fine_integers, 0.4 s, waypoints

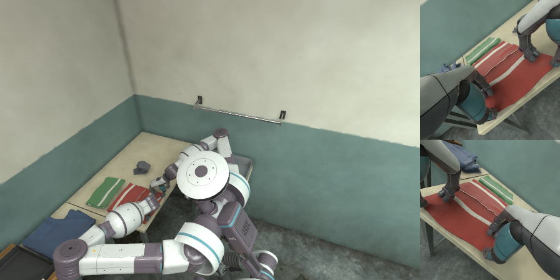R 594 -171 825, 0 0 -100, 97 23 0, 35, tips 21 31 153, 30 85 155, 5 86 154. L 573 22 827, 0 0 -100, -100 5 0, 35, tips 22 -30 153, 29 -86 155, 6 -86 154. Base. Camera -184 651 2093, 34 -73 -59, -90 -43 1
59350,-17110,82516,-19467,-24611,10,3461,2139,3065,15309,2966,8530,15460,549,8603,15417,57286,2191,82683,21637,-22774,41,3520,2161,-2992,15294,2944,-8552,15476,625,-8552,15420,0,0,0

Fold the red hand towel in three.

59389,-17094,82176,-19474,-24616,-3,3477,2154,3073,15308,2964,8513,15457,551,8609,15413,57287,2190,82284,21617,-22797,18,3519,2176,-2983,15293,3045,-8553,15474,525,-8551,15415,-3,-14,2
